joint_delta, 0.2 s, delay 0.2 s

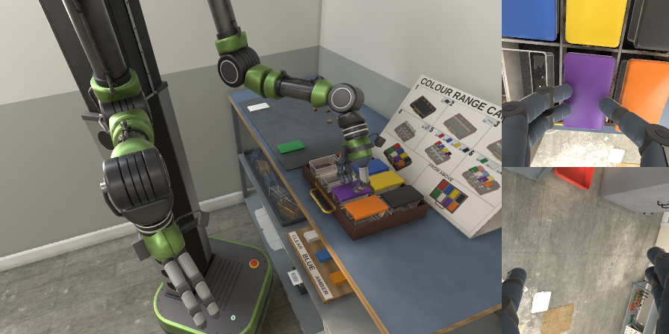R joints 47 -23 126 -2 -109 -13, 295 -427 173, 46 -31 -83, 69 -47 56, 126, tips 0 -75 146, 12 74 147, -12 74 147. L joints -18 7 84 25 -59 138, 529 34 91, 0 0 -100, 60 -80 0, 29, tips 0 23 146, 12 -23 147, -12 -23 147. Torso joints 815. Base. Camera 513 -628 643, -31 73 -60, 94 33 -9

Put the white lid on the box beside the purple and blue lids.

R501499501500501499500i500500500m500500500 L557415624516432466531t500516500i500485500m500485500 B500500500
